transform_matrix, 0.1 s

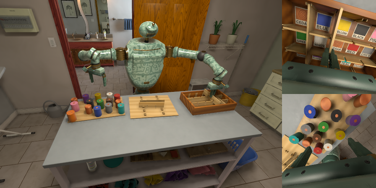R 371 -451 1032, -1 0 -100, -65 -76 1, 110. L 558 448 906, -1 0 -100, -6 -100 0, 4. Base. Camera 1300 -377 1492, -82 23 -53, 25 97 2
right matrix: 0.762 -0.648 -0.013 0.371 -0.648 -0.762 -0.001 -0.451 -0.009 0.009 -1.000 1.032; gripper: 0.110
left matrix: 0.998 -0.059 -0.006 0.558 -0.059 -0.998 0.003 0.448 -0.006 -0.003 -1.000 0.906; gripper: 0.004
base: 0.000 0.000 0.000

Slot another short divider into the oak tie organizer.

left matrix: 0.998 -0.059 -0.005 0.559 -0.059 -0.998 0.003 0.448 -0.005 -0.003 -1.000 0.900; gripper: 0.000
